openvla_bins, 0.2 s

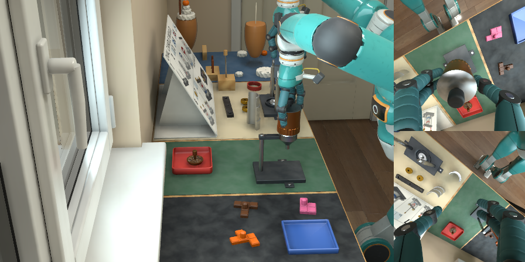R 249 -210 1663, 2 89 46, 66 33 -67, 65, tips 0 -41 146, 12 41 147, -12 41 147. L 235 -38 1511, 2 89 46, -47 41 -78, 54, tips 0 33 145, 12 -38 146, -12 -38 147. Base. Camera 836, -2 -89 -46

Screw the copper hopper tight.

128 128 128 128 128 128 132 128 128 128 128 128 128 128 128 128 128 128 128 128 132 130 72 128 115 124 128 143 126 128 142 126 128 128 128
